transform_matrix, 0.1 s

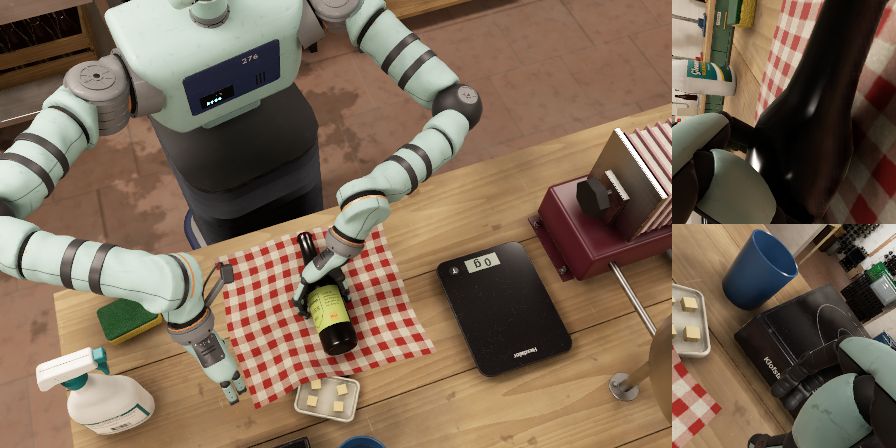R 603 -243 108, 0 0 -100, 100 0 0, 31, tips 12 18 104, 18 62 105, 4 61 105. L 539 -44 24, 49 -8 -87, 17 99 0, 65, tips 11 -3 106, 17 -81 107, 3 -79 105. Base. Camera 938 -212 1073, -44 22 -87, 49 87 -3
right matrix: 0.001 1.000 -0.002 0.603 1.000 -0.001 -0.002 -0.243 -0.002 -0.002 -1.000 0.108; gripper: 0.031; thumb: 0.012 0.018 0.104; index: 0.018 0.062 0.105; middle: 0.004 0.061 0.105
left matrix: -0.854 0.171 0.491 0.539 0.149 0.985 -0.084 -0.044 -0.499 0.001 -0.867 0.024; gripper: 0.065; thumb: 0.011 -0.003 0.106; index: 0.017 -0.081 0.107; middle: 0.003 -0.079 0.105
base: 0.000 0.000 0.000

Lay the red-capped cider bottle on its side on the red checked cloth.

right matrix: 0.001 1.000 -0.001 0.603 1.000 -0.001 -0.002 -0.243 -0.002 -0.001 -1.000 0.109; thumb: 0.012 0.017 0.104; index: 0.018 0.061 0.105; middle: 0.003 0.061 0.105
left matrix: -0.854 0.171 0.492 0.539 0.149 0.985 -0.083 -0.044 -0.499 0.002 -0.867 0.025; gripper: 0.077; thumb: 0.012 0.006 0.104; index: 0.018 -0.087 0.104; middle: 0.003 -0.085 0.105
